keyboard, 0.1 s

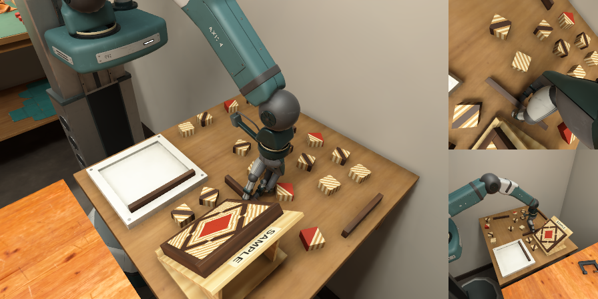R 65 554 458, -47 80 -38, 62 60 50, 12, tips 15 26 124, 16 63 124, 6 43 74. Base. Camera 575, 0 67 75, 100 0 0

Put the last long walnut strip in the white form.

> thumb 0 3 0 index 0 -3 0
